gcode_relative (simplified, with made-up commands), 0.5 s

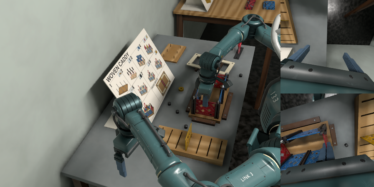R 389 -69 85, 1 0 -100, -20 98 0, 2. L 417 399 215, 0 0 -100, 0 100 0, 110. Base. Camera 31 855 954, 46 -62 -63, -83 -55 -8

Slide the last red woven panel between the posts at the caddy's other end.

T1 G91 G1 X0.0 Y0.0 Z0.0 A0.0 B0.0 C0.0 S18.7
